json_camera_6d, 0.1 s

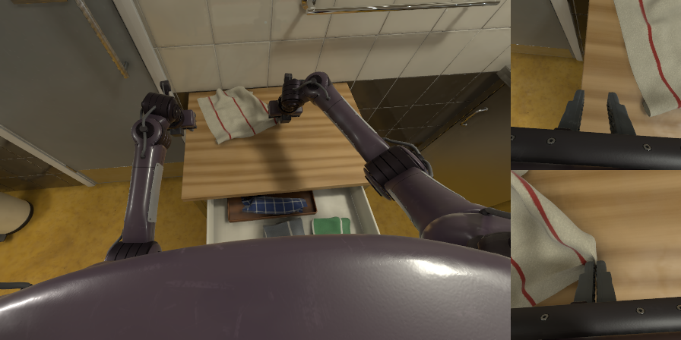R 92 -201 820, -8 9 99, 99 -7 9, 2. L -242 -144 729, -4 4 100, 99 -9 5, 29. Base. Camera 784, 0 -47 -88
{"right": {"position": [0.092, -0.201, 0.820], "rotation": [-0.074, -0.994, 0.079, 0.994, -0.067, 0.090], "gripper": 0.002}, "left": {"position": [-0.242, -0.144, 0.729], "rotation": [-0.090, -0.995, 0.038, 0.995, -0.088, 0.048], "gripper": 0.029}, "base": [0.000, 0.000, 0.000]}

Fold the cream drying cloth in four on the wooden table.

{"right": {"position": [0.092, -0.202, 0.821], "rotation": [-0.074, -0.994, 0.079, 0.994, -0.067, 0.090], "gripper": 0.004}, "left": {"position": [-0.242, -0.144, 0.729], "rotation": [-0.091, -0.995, 0.038, 0.995, -0.089, 0.047], "gripper": 0.029}, "base": [0.000, 0.000, 0.000]}
